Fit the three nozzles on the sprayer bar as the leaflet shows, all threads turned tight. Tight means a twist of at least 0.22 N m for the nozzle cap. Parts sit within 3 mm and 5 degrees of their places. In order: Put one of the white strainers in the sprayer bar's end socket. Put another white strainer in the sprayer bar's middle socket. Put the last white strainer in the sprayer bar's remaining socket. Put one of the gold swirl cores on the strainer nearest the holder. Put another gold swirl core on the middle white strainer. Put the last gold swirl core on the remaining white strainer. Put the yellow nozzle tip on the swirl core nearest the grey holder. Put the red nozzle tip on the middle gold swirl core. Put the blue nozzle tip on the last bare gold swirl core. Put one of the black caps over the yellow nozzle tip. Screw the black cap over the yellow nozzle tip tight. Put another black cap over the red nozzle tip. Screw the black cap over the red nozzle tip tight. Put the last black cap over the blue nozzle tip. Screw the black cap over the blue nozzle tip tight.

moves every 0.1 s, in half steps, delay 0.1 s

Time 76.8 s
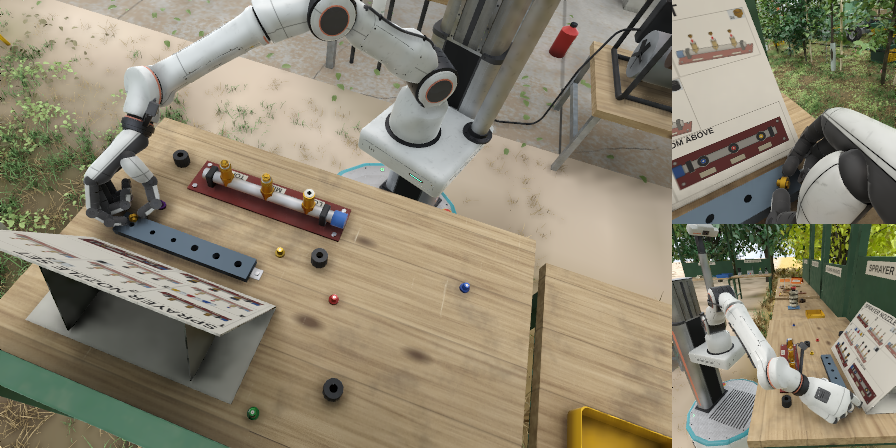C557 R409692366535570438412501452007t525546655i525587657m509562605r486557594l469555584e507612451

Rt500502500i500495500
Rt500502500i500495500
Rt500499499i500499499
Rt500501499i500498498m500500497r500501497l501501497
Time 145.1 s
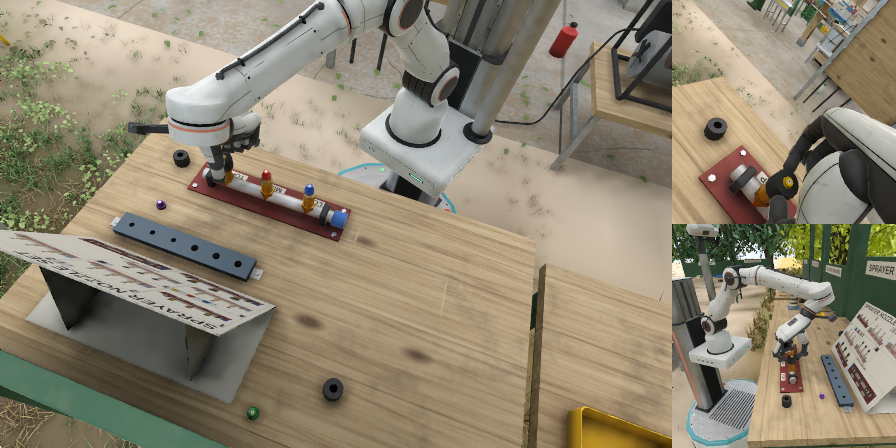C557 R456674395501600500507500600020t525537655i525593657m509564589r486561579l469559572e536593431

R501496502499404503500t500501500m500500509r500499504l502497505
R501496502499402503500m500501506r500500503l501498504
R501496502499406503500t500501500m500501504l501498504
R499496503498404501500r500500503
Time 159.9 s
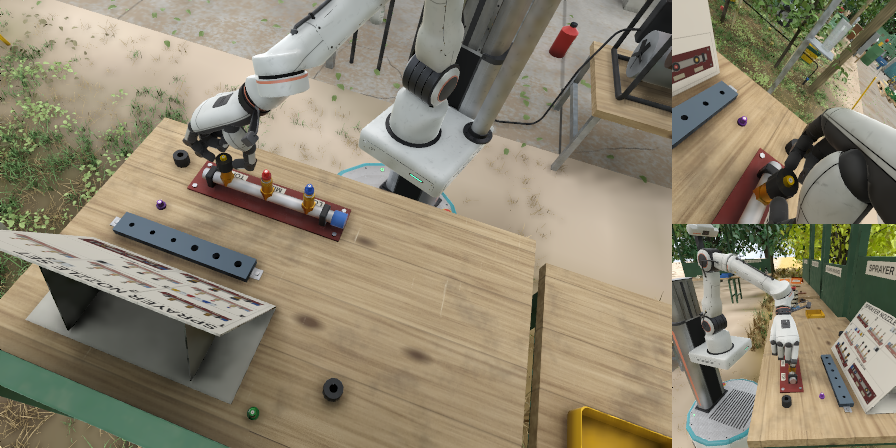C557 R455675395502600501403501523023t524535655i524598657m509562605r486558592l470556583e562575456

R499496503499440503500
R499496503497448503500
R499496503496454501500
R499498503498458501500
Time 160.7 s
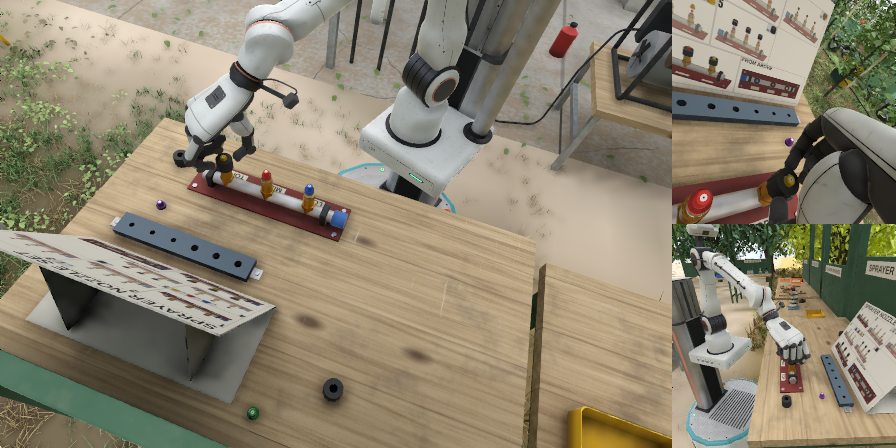C557 R454674395501600501415502447023t524535655i524598657m509562605r486557594l470556585e565574462

R500498500498458501500
R497498499497454499500
R497498499497448499500
R500496500497444499500
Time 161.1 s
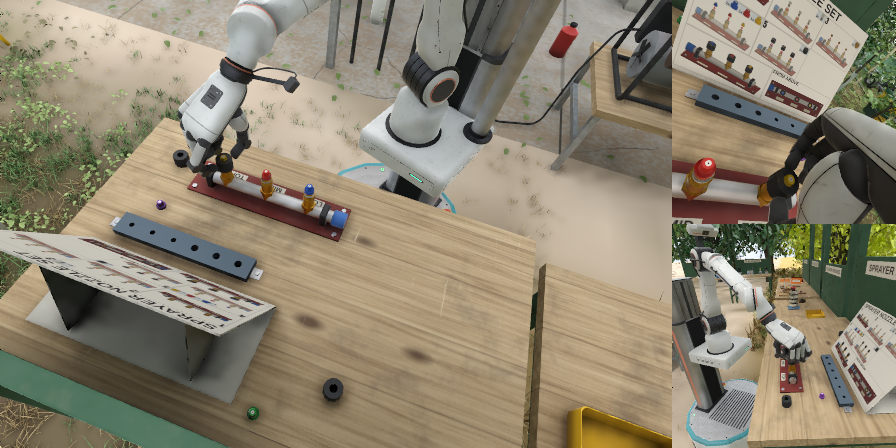C557 R454674395501600501436501423023t524535655i524598657m509562605r486557594l470556585e561575462

R502498499499436498500
R500500500499430498500
R499500498497420499500
R501498497499410498500t500502500i500499500
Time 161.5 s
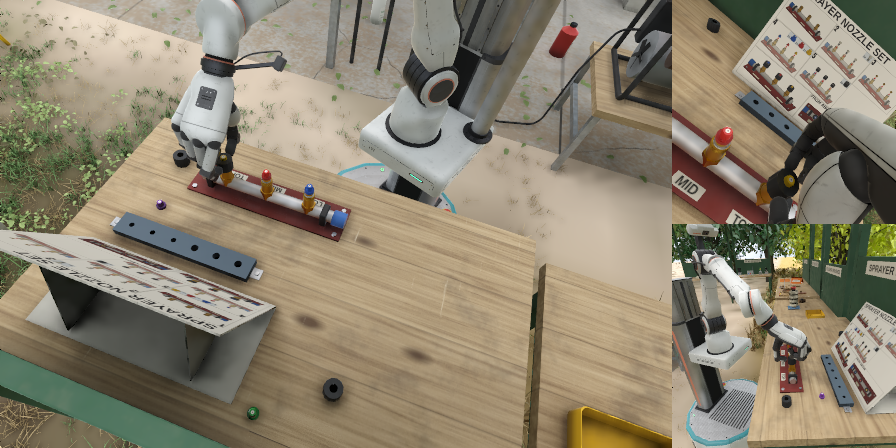C557 R454674394500600501478501403023t524535655i524598657m509562605r486557594l470556585e550578460

R501498497499416496500t501505500i501495500
R502500499499428496500t501505500
R503500501501452496500i500495500
Rt499498500i500495500
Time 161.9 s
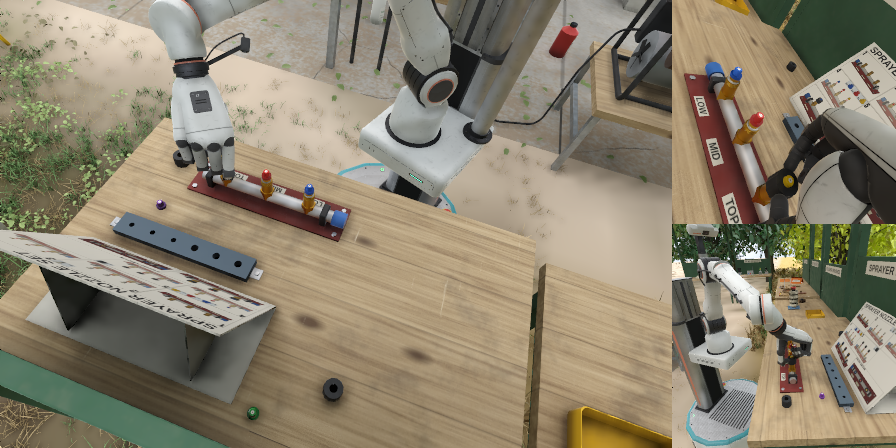C557 R454674394500600500532500405018t524538655i524594657m509562605r486557594l470556585e534586455

Rt499498499i500498499
R503498501499500498500t500505497i501494497m500500497r500500497l500500498
R501498502t501511496i502489495m500499495r500500496l501500496
Rt501513496i502487494r500500496
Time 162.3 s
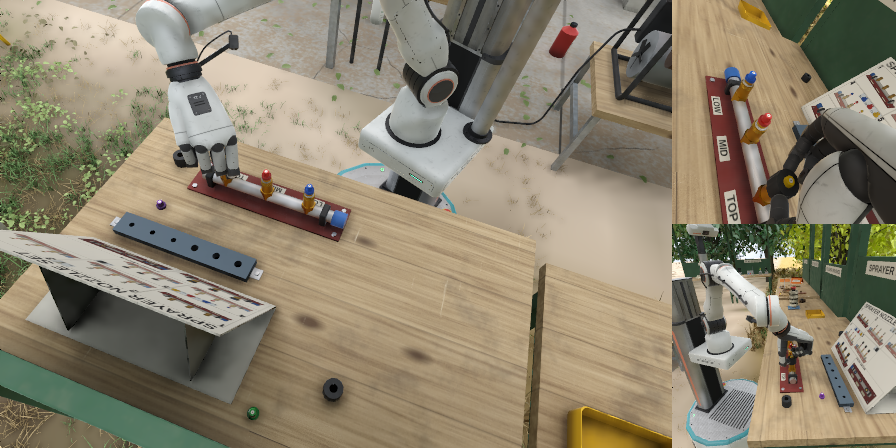C557 R454674394501600500546499411016t524539654i524591656m509562604r486557593l470556584e530589454

R501496502500520500500m500500495r500500496l501501496
R501496502500546500500t501513496i503486494m500500495r500500496l501501496
R501496502501568502500m500500496r500501496
R499496504501586502500m500500496r500501496l500501497
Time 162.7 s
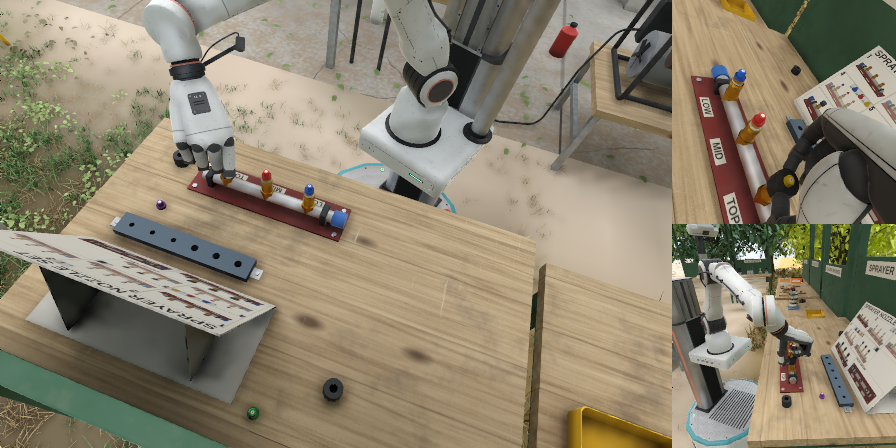C557 R454674394502600500536499407014t524541654i525590656m509561598r486557588l470556579e534586456

R501496504499588503500m500500496r500501496l500501497
R501496504499582503500m500500496r500501496l500501497
R501496504499574504500m500501497l500501497
R501496504499562504500m500502498r499502498
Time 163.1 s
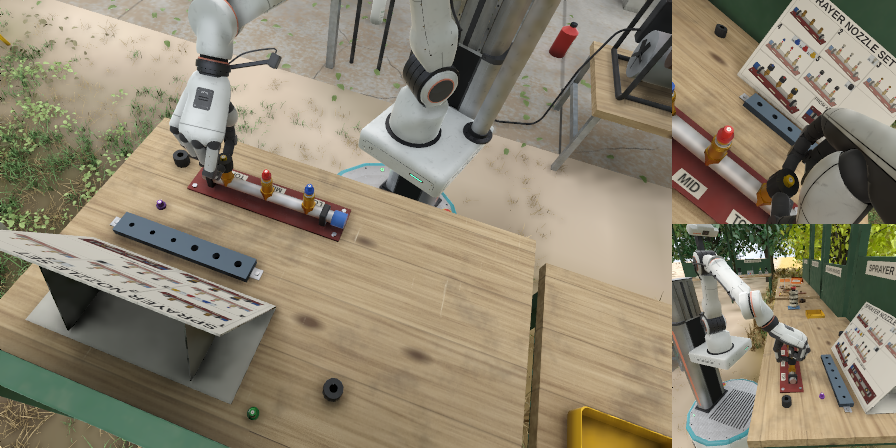C557 R454674394503600500469501405013t523541654i526590656m509561592r486558582l470558575e551578460

R501496504501556504500
R501496504501550502500m500502498r499502499l500501499
R503496503501544502500
R503498503501540502500
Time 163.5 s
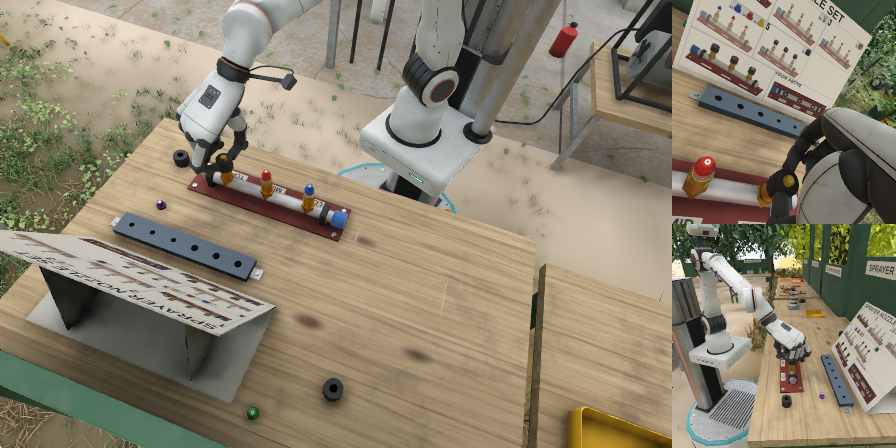C557 R454674395502600500431501428014t524541654i526590656m509563590r486560580l469559572e561575462

R501496504501540502500
R503496503501538502500
R503498503501540502500
R503498501500540500500
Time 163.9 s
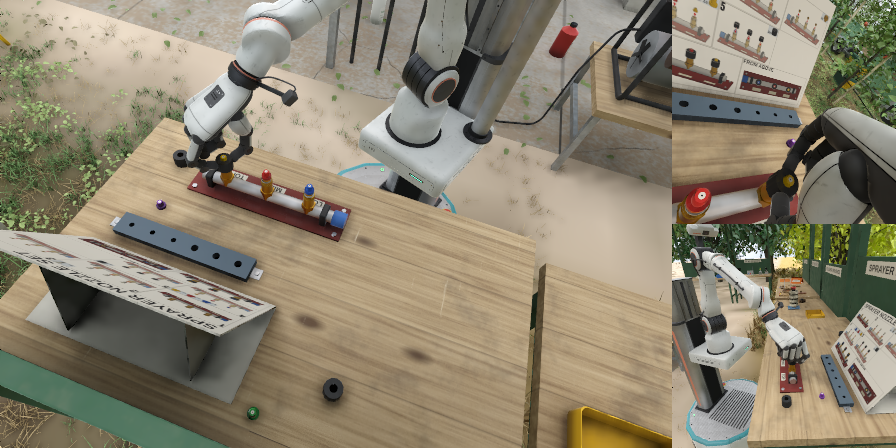C557 R454674395502600499413501451015t524541654i526590656m509564589r485560580l469560572e566574463

R503496501502542499500
R503498503502546499500
R503498503503554501500
R503498503503562501500
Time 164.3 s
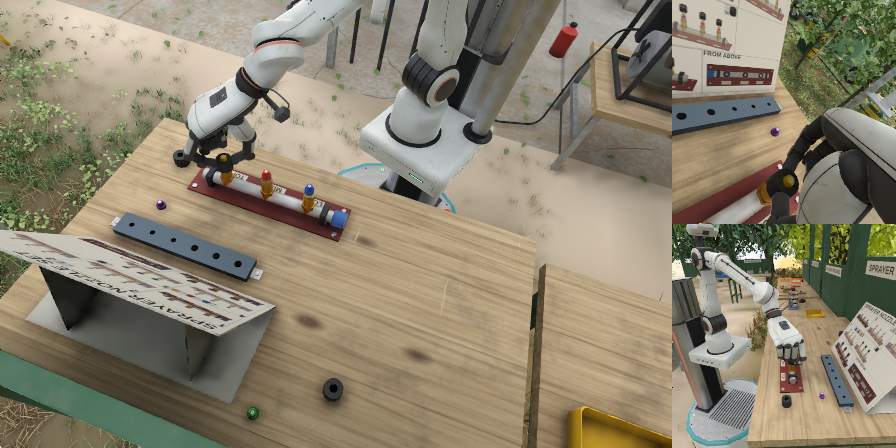C557 R454675395502600500403502477015t524541654i526590656m509564589r485560580l469560572e566574461

R503498503500568500500
R503498503500578500500t503513495r500501499
R503498503502588499500
R503498501504594499500
